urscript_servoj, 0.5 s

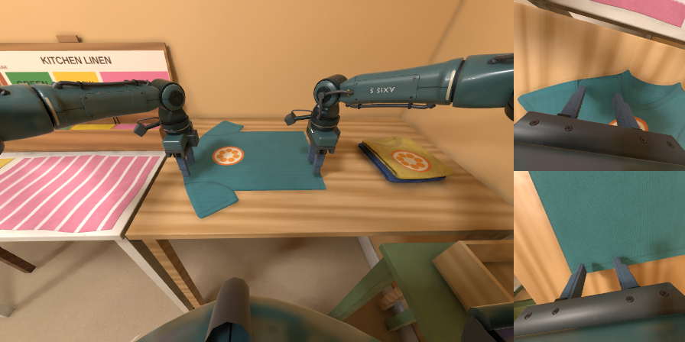R joints 113 33 -125 81 -67 73 -47, 538 -220 43, -1 0 -100, 100 -8 -1, 50. L joints 102 23 -111 69 107 -79 -52, 569 151 37, 0 0 -100, 100 -8 0, 50. Torso joints 247. Base. Head -6 41. Camera 113 -8 402, 75 -7 -66, -10 -100 0
servoj([1.9641, 0.5819, -2.1769, 1.4156, -1.1668, 1.2701, -0.8227]) # right
rq_move(139) # right
servoj([1.7837, 0.4042, -1.9440, 1.2014, 1.8641, -1.3828, -0.9159]) # left
rq_move(139) # left
set_torso([0.247])
set_base([0.000, 0.000, 0.0000])
set_head([-0.0995, 0.7214])

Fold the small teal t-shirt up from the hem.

servoj([1.9496, 0.5810, -2.1799, 1.4151, -1.1753, 1.2543, -0.8207]) # right
servoj([1.7672, 0.4021, -1.9453, 1.1977, 1.8535, -1.3688, -0.9151]) # left
